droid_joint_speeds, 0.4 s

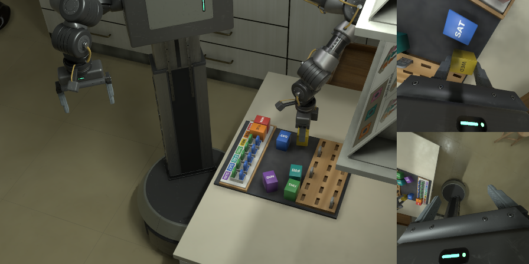R joints 141 27 -135 87 -78 45 136, 543 -327 521, 0 0 -100, 0 -100 0, 110. L joints 81 49 -123 112 -55 -19 33, 396 345 66, 0 0 -100, -90 44 0, 51. Torso joints 876. Base. Camera 1781 -226 1606, -69 10 -71, 22 97 -7

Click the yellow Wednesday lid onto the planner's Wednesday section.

[-0.01, -0.01, 0.00, -0.01, 0.00, 0.00, -0.01, 0.00, 0.30, 0.01, -0.01, 0.31, -0.20, 0.09, 0.01, 0.64, 0.000, 0.000, 0.000, 0.000]
